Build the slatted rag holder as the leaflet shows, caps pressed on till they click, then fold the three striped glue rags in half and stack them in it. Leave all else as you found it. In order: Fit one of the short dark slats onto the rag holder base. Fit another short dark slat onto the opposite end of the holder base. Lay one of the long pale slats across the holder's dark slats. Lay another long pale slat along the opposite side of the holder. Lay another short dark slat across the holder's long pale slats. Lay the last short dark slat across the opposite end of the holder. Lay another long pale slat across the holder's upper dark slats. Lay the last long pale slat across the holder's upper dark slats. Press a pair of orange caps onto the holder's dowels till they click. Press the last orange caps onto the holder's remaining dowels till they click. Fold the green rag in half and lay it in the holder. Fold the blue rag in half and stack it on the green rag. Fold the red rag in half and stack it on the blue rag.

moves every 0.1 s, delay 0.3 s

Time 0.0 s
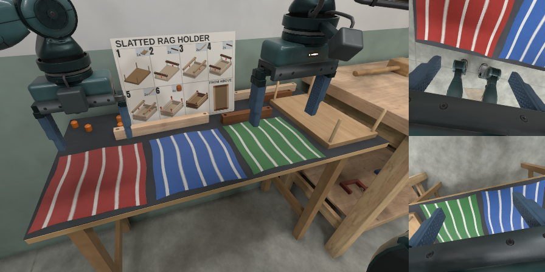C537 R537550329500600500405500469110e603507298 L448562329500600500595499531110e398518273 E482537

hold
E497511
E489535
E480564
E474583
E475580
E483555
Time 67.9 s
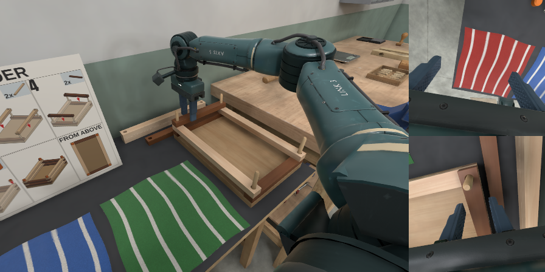C538 R489589391501600500439500579039e547532345 L346557235500600501578500563110e379530174 E461538

R465486491
R457497489
R458504490
R470517493
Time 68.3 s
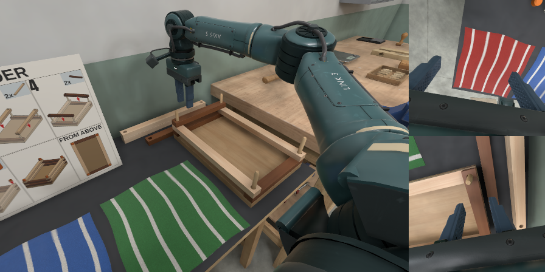C538 R485577390500600500439500579039e543528345 L346557235500600501578500563110e379530174 E461538

R484528496
R494534499
R498534499
R500529500
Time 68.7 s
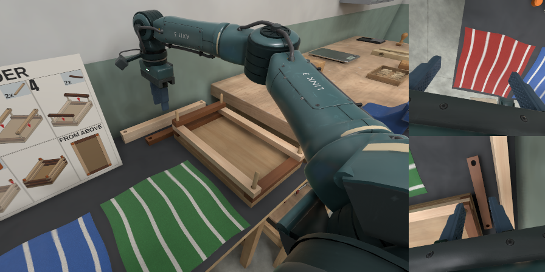C538 R468579386501600500439501579039e529529344 L346557235500600501578500563110e379530174 E461538

R500522501
R500515500
R500509500
R500504500
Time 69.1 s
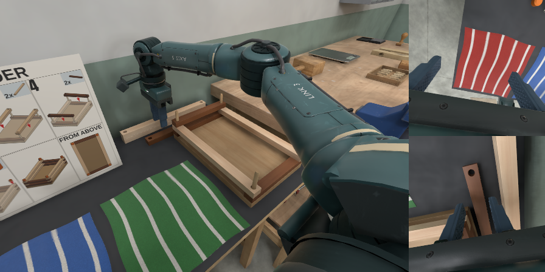C538 R466594386501600500439501579039e528535345 L346557235500600501578500563110e379530174 E461538

R500501500
hold
hold
R500502500
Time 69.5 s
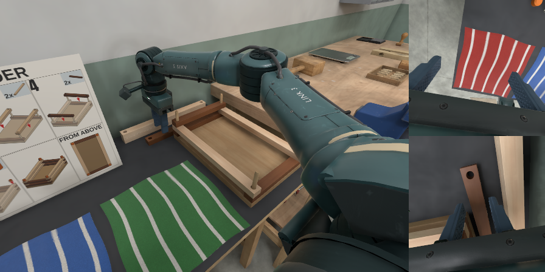C538 R466598386501600500439500579039e528537345 L346557235500600501578500563110e379530174 E461538

R500504500
R500508500
R500511500
R500513500
R500512500
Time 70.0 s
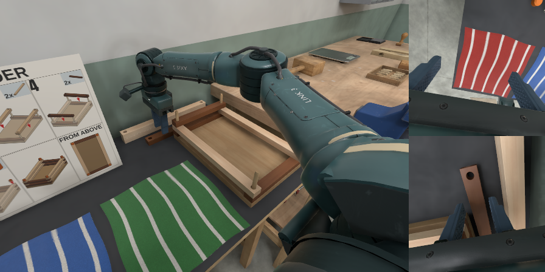C538 R466599386501600500439500579039e528538345 L346557235500600501578500563110e379530174 E461538

R500509500
R500506500
hold
hold
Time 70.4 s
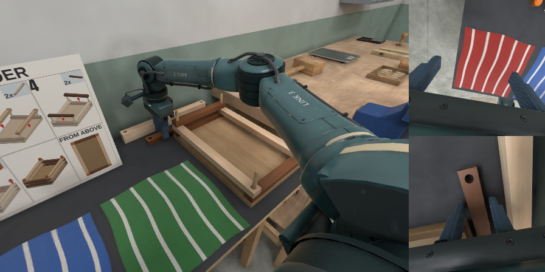C538 R466604386501600500439500579039e528540345 L346557235500600501578500563110e379530174 E461538

hold
R500500500500501500478
hold
hold
